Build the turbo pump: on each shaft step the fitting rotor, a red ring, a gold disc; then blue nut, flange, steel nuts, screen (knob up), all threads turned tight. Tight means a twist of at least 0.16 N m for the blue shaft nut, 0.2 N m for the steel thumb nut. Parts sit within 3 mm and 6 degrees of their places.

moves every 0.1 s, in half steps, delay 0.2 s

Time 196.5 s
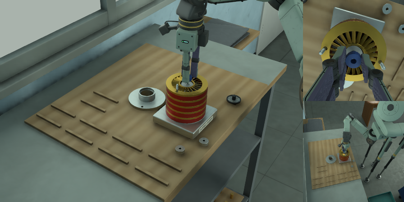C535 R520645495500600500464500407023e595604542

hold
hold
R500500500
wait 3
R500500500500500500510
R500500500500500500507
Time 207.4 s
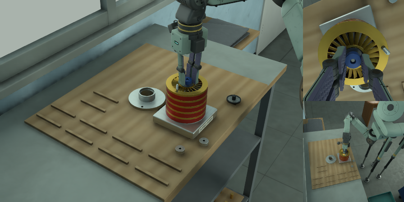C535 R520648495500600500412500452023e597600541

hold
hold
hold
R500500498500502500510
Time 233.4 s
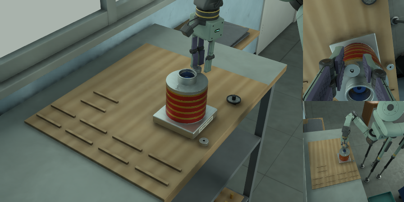C535 R531644508499600500561500421030e612606543

R482502475
R507500480
R540500507
R554498534
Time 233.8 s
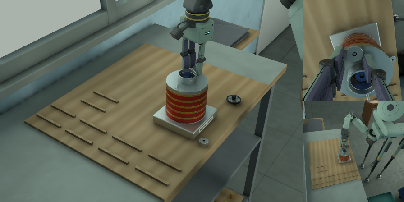C535 R526644503500600500561500421030e604604543

R526500528
R483500511
R457500489
R459500479
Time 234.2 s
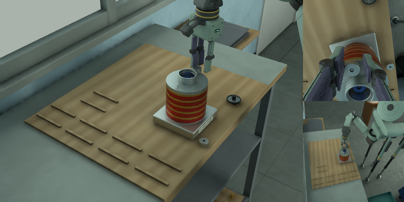C535 R531644507499600500561500421030e612606543

R482500475
R503500480
R516500497
R515500515
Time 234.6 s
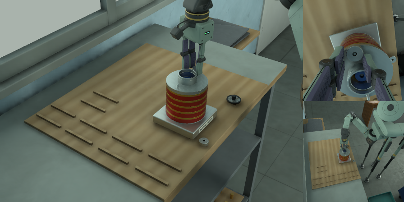C535 R526644503500600500561500421030e604604543

R511500515
hold
hold
hold
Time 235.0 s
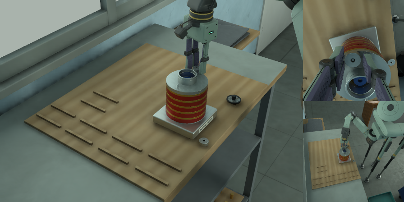C535 R528644505500600500561500421030e607605543

hold
hold
hold
R500498500
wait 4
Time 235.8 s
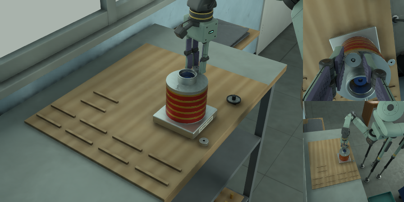C535 R528644505500600500561500421030e607604543

R500498500
R500480500
R500456500500498500512
R500430498500490500500
R500420494500480500500
R504430476500466500500
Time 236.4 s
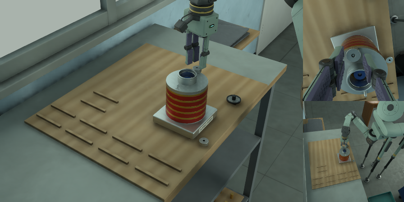C535 R528638505500600500562500422033e607603542

R505458452500456498500
R507494422500444498500
R509524400500438500500
R509542392500436500500
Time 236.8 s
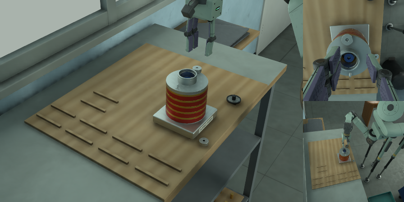C535 R529626498500600500580500440042e602599541

R509552396500434500500
R508574414498432500500
R506598438498432500500e447554508
R503614460498434500500e472542506
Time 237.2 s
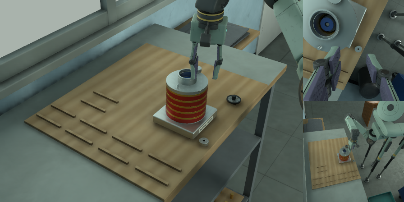C535 R530635477500600501599501483042e589602541

R502614470498436500500e477546508
R504610476498438500500
R501598482500444500500
R501578488500458500500
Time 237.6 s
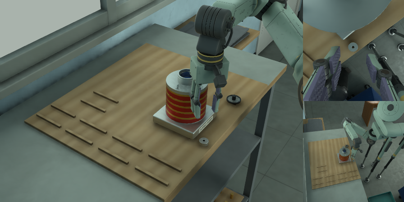C535 R531658468500600500595500530042e581611542

R501550492500472502500
R502526496
R500506500500496500500
R500500500
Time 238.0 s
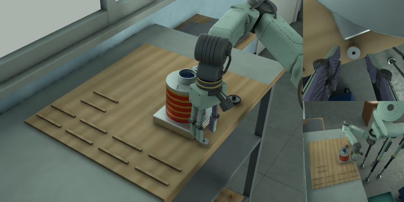C535 R531672466500600500584500555042e576622543

hold
hold
hold
R502516500
R502532500
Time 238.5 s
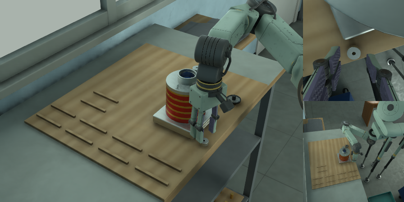C535 R531673466500600500583500555042e576623543

R502538500
R500528500
R500516500
hold
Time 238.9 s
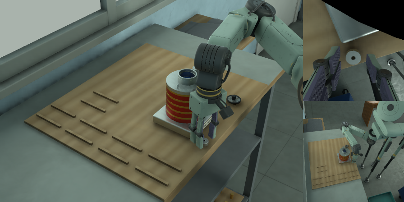C535 R532678466500600500583500555042e576626544

hold
R500498500500500500471
hold
hold
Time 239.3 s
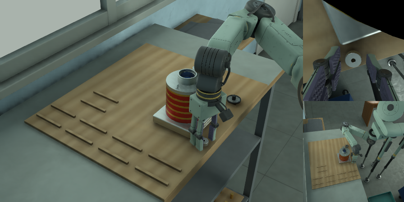C535 R532680466500600500583500555042e576626544

hold
hold
hold
hold
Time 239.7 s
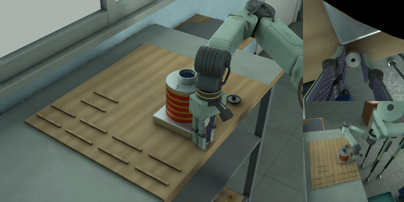C535 R532679466500600500583500555024e576626544

hold
hold
hold
R500484500
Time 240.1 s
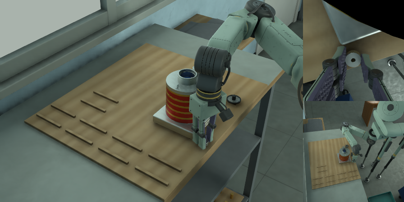C535 R532679466500600500583500555023e576626544

R500468500
R498450504500506500500
R496438506500514500500
R491432509500522500500
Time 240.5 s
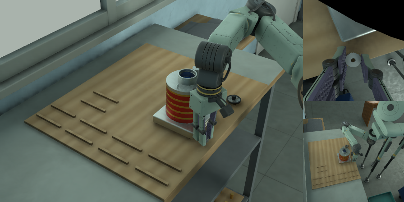C535 R532675466500600500584500555023e576625544

R489432511500528500500
R489432513500532500500
R489434513500532500500
R487434513500530500500
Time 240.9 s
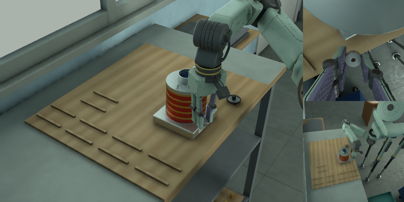C535 R530661468500600500592500540023e578617543

R487432515500530500500
R487432517500532500500
R483432521500534500500
R472434532500538500500
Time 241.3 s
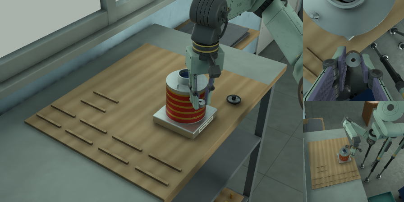C535 R527647471500600500598500519023e580608541

R459436547500542500500
R452444557500542500500
R452460557500542500500
R463496544502538500500
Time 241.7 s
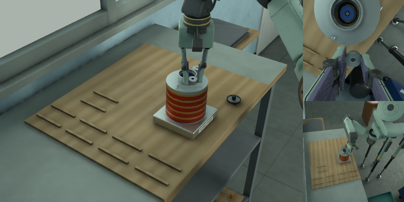C535 R521634479500600499600500491023e583600539

R476530528502532500500
R487544513502518502500
R496540506
R500524500
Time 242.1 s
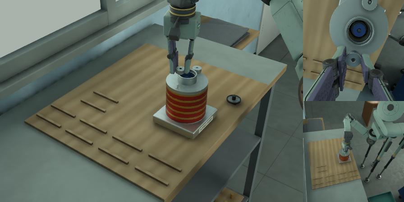C535 R514634487501600500594499466023e584597538

R500510498500500500500
hold
R500500500
hold
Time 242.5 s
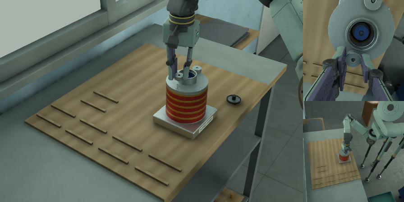C535 R514639487500600500594500465023e585599539

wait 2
R500500498
R498500494
R497500490
R497500490
R497502490
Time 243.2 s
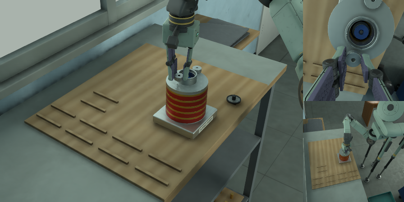C535 R514639486500600500594500465023e585599539

R497502490
R499502492
R498504498
R500508500
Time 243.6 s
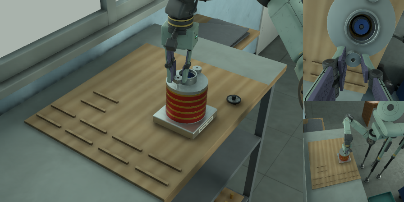C535 R513639484500600500594500466023e583598538

R500510500
R500510500
R500510500
R500510500
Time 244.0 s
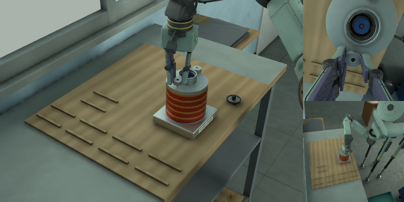C535 R513641484500600500594500465023e583599538

R500510500
R500506500
hold
hold
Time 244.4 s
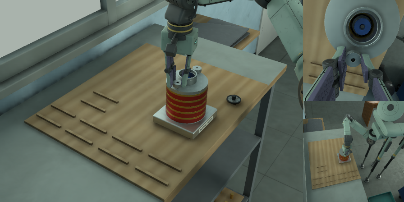C535 R513643484500600500594500466023e583600538

R500502500500500500510
R500502500500500500507
hold
hold
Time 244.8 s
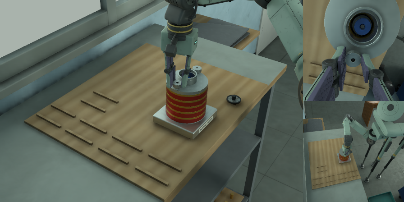C535 R513643484500600500594500466027e583600538

R506500504
R517500513
R511500519
R493500518
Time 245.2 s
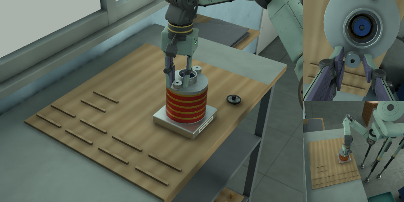C535 R513643485500600500594500466030e583600539

R478500493
R469500456
R480500441
R499500456
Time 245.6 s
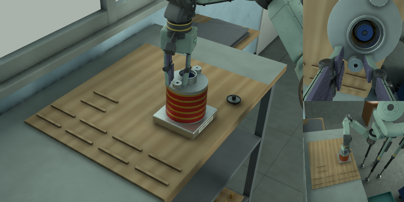C535 R512643485501600500594499466032e583601539

R522500496
R533498544
R522498562
R503500544
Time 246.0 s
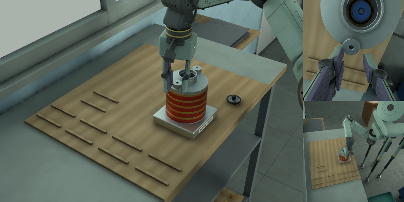C535 R512643480499600500594501466032e579599537

R480500501
R469500458
R480500441
R499500454
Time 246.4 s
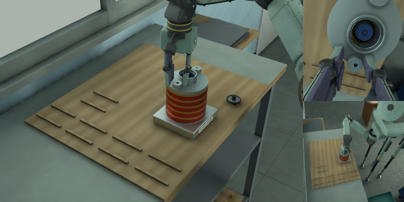C535 R512643485500600500594500466032e583601539

R522502498
R533500546
R522498562
R501500544
